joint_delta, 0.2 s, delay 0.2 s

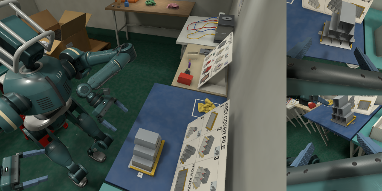R joints -32 51 47 137 -64 63 -42, 328 -252 201, 49 80 -35, 86 -52 1, 110. L joints 106 25 -98 127 -127 99 111, 453 73 197, 76 13 -64, 17 -99 1, 110. Torso joints 305. Base. Camera 824 -278 826, -39 60 -70, 86 52 -4

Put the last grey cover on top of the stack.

done
